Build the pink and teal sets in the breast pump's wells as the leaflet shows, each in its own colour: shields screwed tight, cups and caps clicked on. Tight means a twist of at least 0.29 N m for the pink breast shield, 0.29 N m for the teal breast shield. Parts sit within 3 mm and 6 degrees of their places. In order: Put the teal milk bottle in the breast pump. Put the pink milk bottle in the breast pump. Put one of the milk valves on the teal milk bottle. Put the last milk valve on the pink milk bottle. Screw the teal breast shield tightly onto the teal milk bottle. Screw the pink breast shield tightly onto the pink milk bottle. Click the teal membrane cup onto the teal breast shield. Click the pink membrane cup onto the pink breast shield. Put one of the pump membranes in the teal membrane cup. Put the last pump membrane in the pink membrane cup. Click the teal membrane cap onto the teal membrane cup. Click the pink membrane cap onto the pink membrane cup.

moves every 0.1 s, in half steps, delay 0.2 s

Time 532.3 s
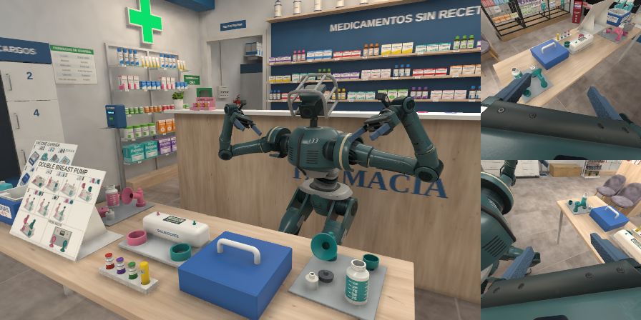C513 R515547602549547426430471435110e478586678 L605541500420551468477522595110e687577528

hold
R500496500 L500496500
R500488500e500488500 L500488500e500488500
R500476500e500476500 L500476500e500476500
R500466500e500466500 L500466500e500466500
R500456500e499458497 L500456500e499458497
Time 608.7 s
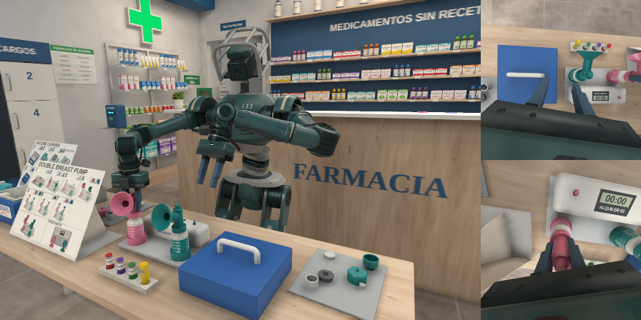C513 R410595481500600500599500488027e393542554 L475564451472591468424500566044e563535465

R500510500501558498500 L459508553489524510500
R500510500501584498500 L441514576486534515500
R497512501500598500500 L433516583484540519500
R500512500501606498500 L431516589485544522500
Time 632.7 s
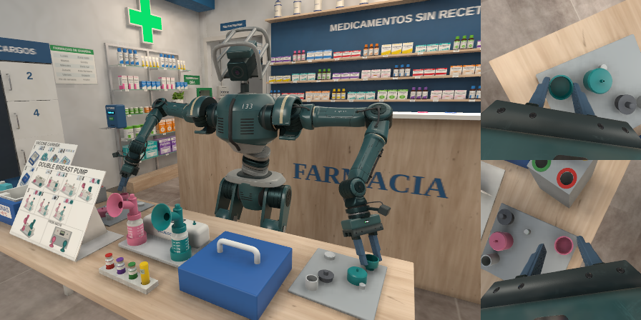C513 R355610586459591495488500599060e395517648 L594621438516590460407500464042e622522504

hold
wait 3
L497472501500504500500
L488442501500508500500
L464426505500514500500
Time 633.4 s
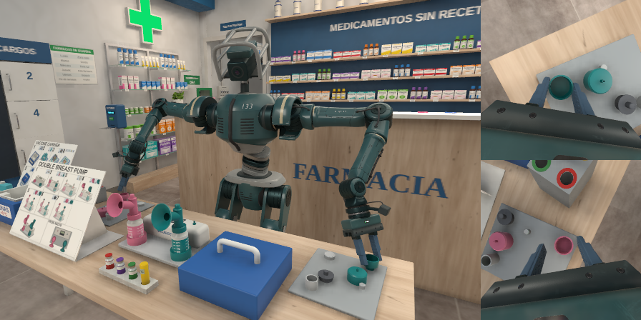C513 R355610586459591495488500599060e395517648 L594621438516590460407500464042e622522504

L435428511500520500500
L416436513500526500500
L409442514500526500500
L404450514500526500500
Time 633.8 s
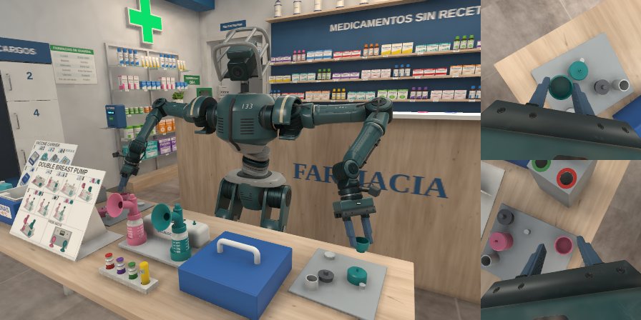C513 R355610586459591495488500599060e395517648 L584606440511590458403500475042e624517508

L399454516500526500500
L399458516502526501500
L399460516502526501500
L398462518500526500500
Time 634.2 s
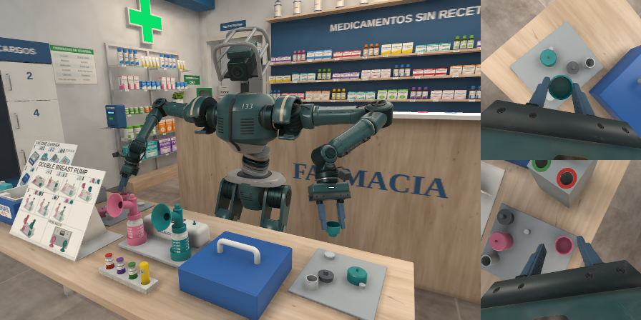C513 R355610586459591495488500599060e395517648 L561594443502590456400500497042e622521504

L396462517500526500500
L396464518500526500500
L396466518500526500500e447536439
L396468518499526502500
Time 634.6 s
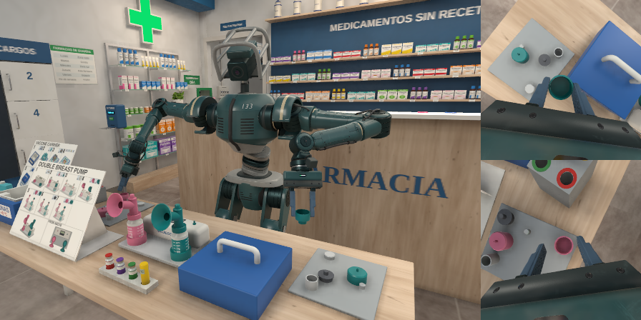C513 R355610586459591495488500599060e395517648 L542587447494590457401501514042e617527497

L394468518499526502500
L396472518502526501500
L394470518502526501500
L393472519500528500500
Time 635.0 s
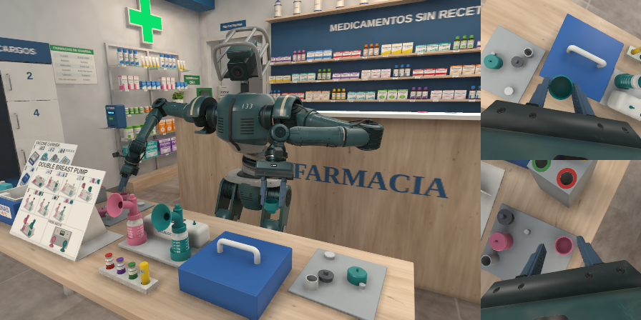C513 R355610586459591495488500599060e395517648 L520580451486590459406500533042e605535484

L395474520500528500500
L395476520500526500500
L393476519499526502500e406500466
L393478519499526502500e405492472
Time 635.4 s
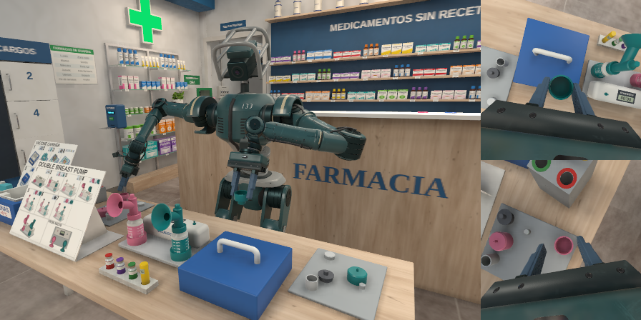C513 R355610586459591495488500599060e395517648 L495573455477590463415500553042e581540470

L393480519499526502500e408498480
L395486520500526500500e404498487
L397492519500526500500
L414504516499522502500
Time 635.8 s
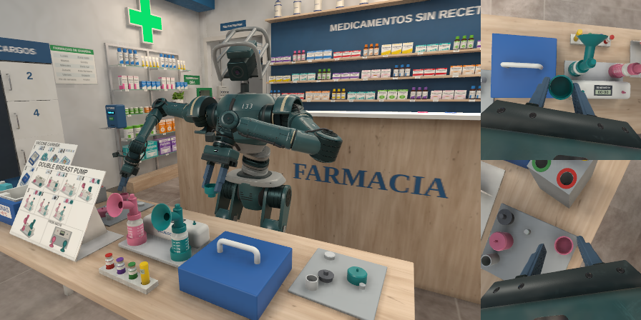C513 R355610586459591495488500599060e395517648 L475570459471590467425500567042e565540466

L440514513499516502500
R502500501 L471512506
L490506502
hold
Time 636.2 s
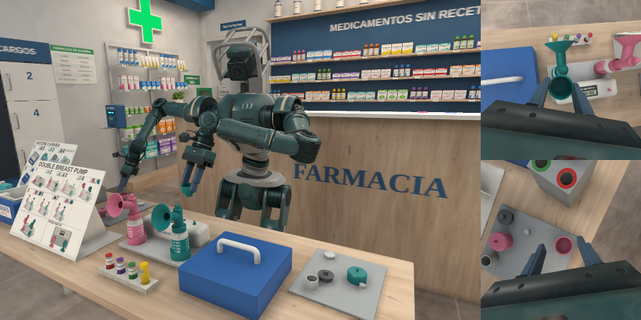C513 R355610586459591495488500599060e395517648 L459571462467590472436501577042e549540466

L500500500500502500500
hold
hold
hold
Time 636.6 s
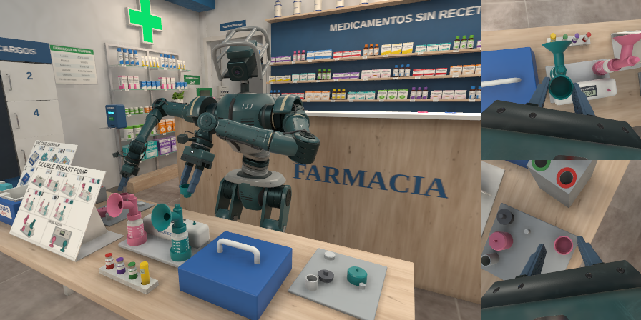C513 R355610586459591495488500599060e395517648 L458571462467590472436500577042e549540466

L486502487
L472504475
L467510473
L470514474
L483516485
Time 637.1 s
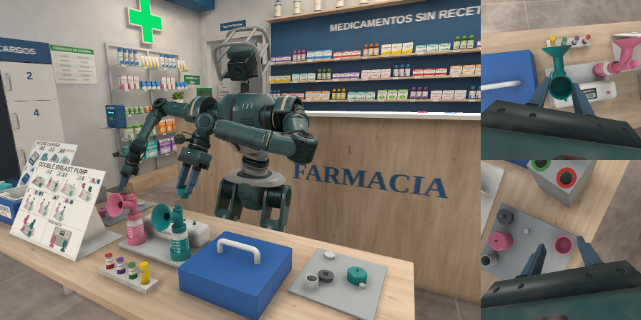C513 R355610586459591495488500599060e395517648 L455572459467590472436500577042e545540466

L495518496
L500518500
L501518498
hold
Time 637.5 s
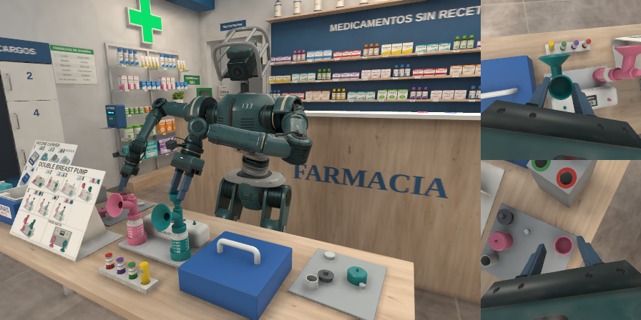C513 R355610586459591495488500599060e395517648 L451575456467590472436500577042e543541466

hold
hold
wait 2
L500508500
L500516500
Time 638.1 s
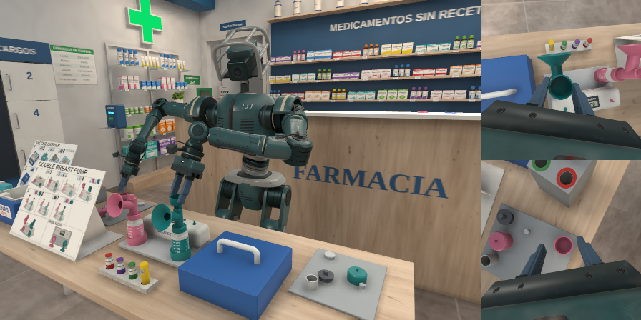C513 R355610586459591495488500599060e395517648 L452577456466590472436500577042e544542467

L500520500
L502524501
L502526501
L502524501
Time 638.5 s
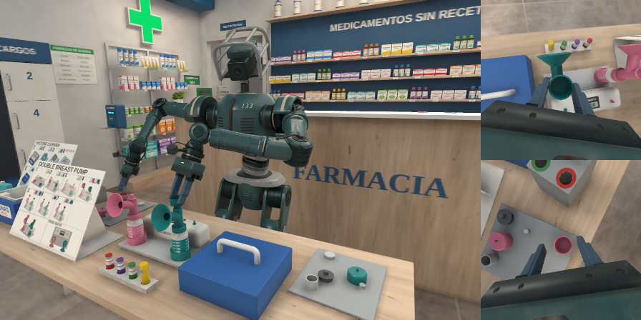C513 R355610586459591495488500599060e395516648 L451578456465589471436500577042e544543467

L501514498
L500502500
L500492500
L502482501
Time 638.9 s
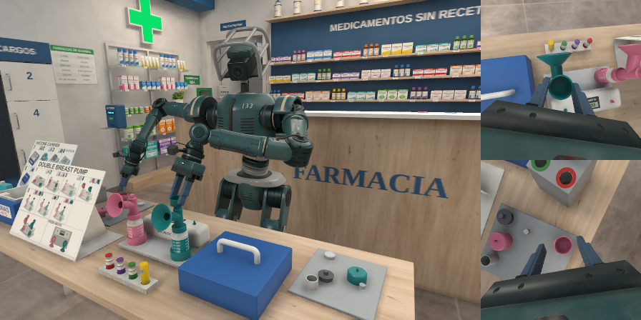C513 R355611586459591495488500599060e395517648 L451578456466590472436500577042e544543467

L502482501
hold
hold
hold
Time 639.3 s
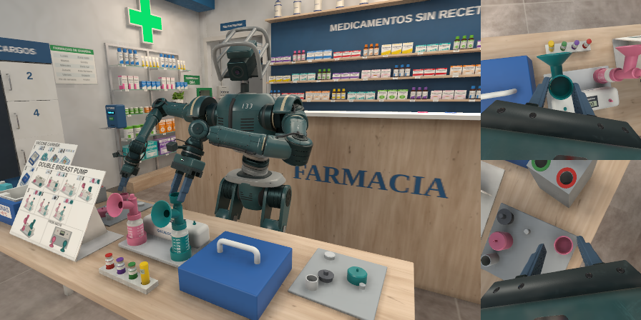C513 R355610586459591495488500599060e395517648 L451576456466590472436500577042e544542466

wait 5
L502510501503496499500
L502518501503494499500
L501514503501496498500
hold
hold
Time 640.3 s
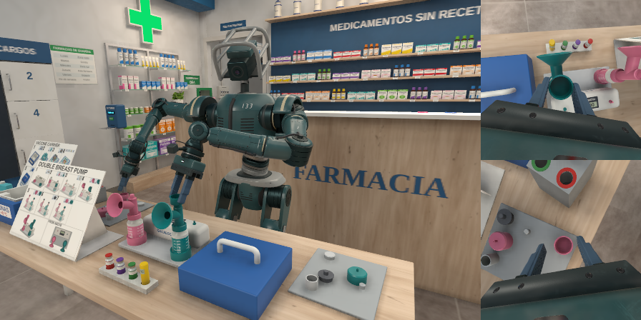C513 R355610586459591495488500599060e395517648 L452578456467590472435500576042e544543467

hold
L500500500500500500514
hold
hold
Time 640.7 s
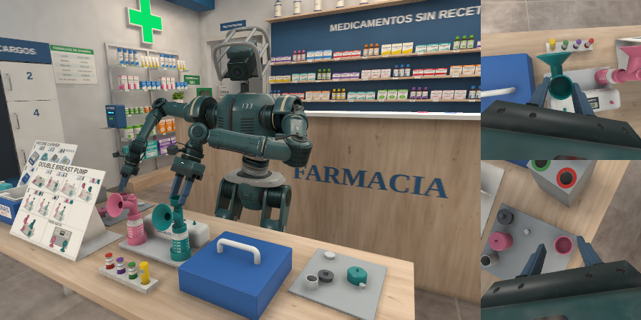C513 R355610586459591495488500599060e395517648 L452578456467590471434500575042e544543467

hold
R500514500500500500496 L500486500
R501538503 L502460501500498500500
R503552504 L515448496500494500500
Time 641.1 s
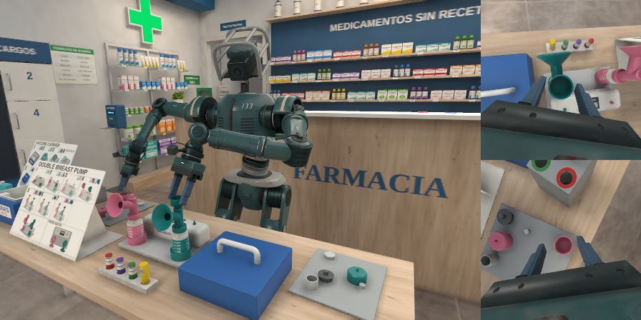C513 R355611586459591495488500599059e395517647 L452578456467590471434500575056e543542467

R501550503 L539454488500490500500
R502534501500500500460 L569474478500484500485
R500516500500500500460 L593494474502478501500
R502504501500500500460 L602510472503478499500
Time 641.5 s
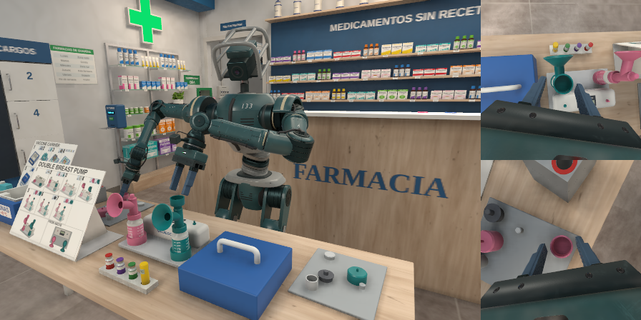C513 R355620587459591495488500599056e392519644 L455569455468590469431500573056e546539466

R500500500500500500490 L605522471501478498500
R500500500500500500490 L603526470500476500500
R500500500500500500490 L603530470500476500500
L602534472500478500500
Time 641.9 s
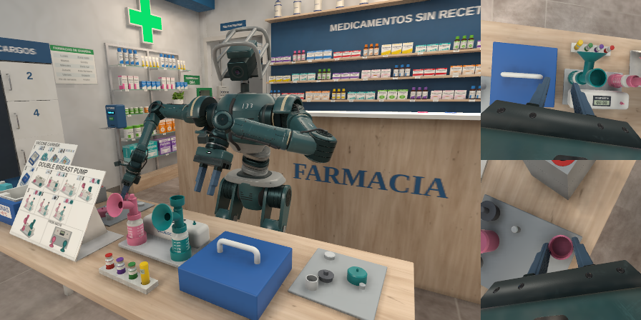C513 R355622587459591495488500599042e391520643 L476570449473590465421500561041e564540466

L602536472498478499500
L601536471499478497500
L601538471501476498500
L600540473500476500500
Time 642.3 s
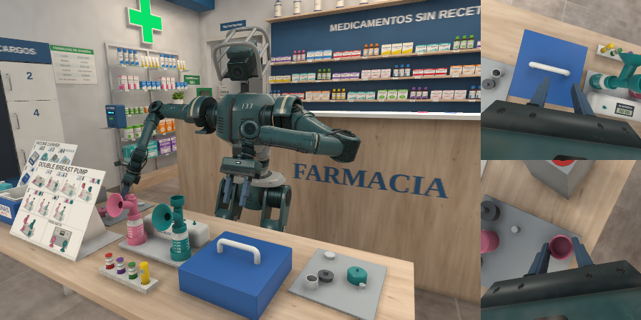C513 R355622587459591495488500599042e391520643 L498577443479590461411500546041e583541472

L600542473500478500500
L600544473500478500500
L598546472500476500500
L597548474500476500500
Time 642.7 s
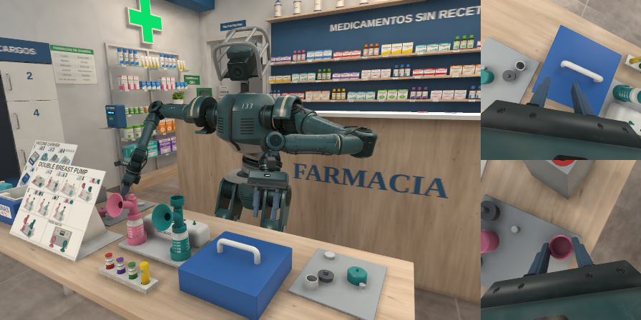C513 R355622587459591495488500599042e391520643 L519586437486590458405500531041e599539480

L596550475500478500500
L594554476500478500500
L589558476498478499500
L577558479498480499500
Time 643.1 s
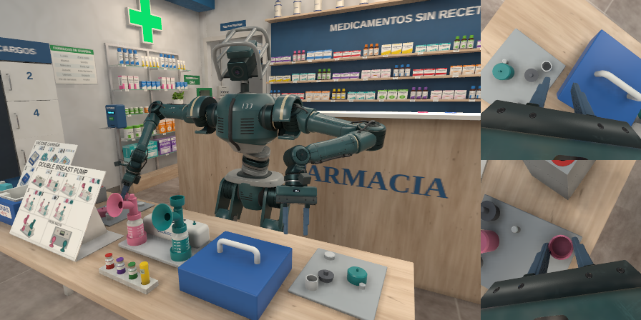C513 R355622587459591495488500599042e391520643 L540596432493590457401499514041e610535489

L559556484501482498500
L536542491501488498500
L515520496500494500500
hold
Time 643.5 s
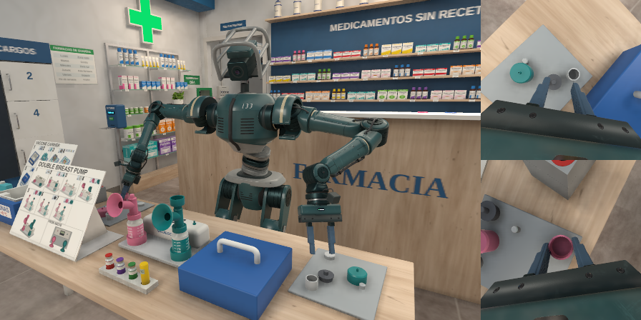C513 R355622587459591495488500599042e391520643 L556608427500590456400500499041e614534493

L500500500
hold
hold
R501472498500498500500
R504442491500494500500e521484526
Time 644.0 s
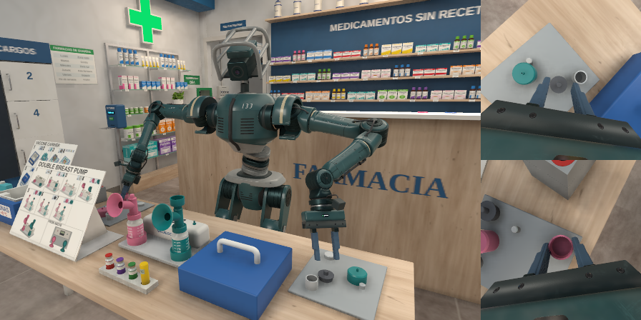C513 R355622587459591495488500599042e391520643 L558611427502590456400500496041e613534493

R519428469500484500500e521484526
R531428444500476500500e513496515
R539434428500474500500
R545440420500474500500
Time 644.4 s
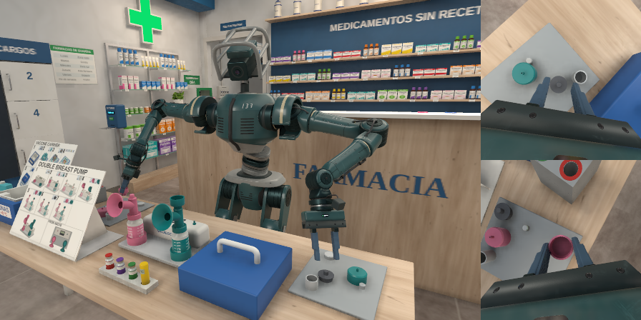C513 R357612584459591493482500598042e394518647 L558611427502590456400500497041e613534493

R547446416500472500500 L500498500
R548450414500472500500
R551454413500474500500
R551456413500474500500
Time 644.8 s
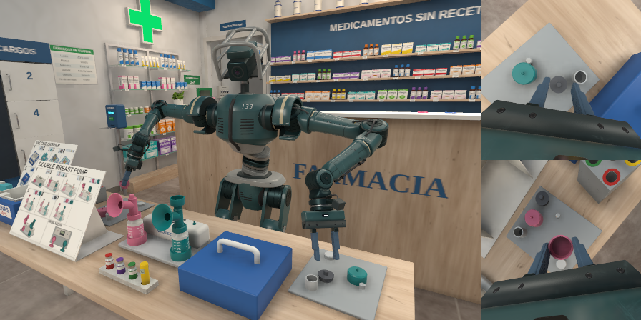C513 R366599567461591485463500593042e393519645 L558611427502590456400500497041e614534493

R549458413500472500500
R550458411498472499500
R552460410500474500500
R552462410500474500500
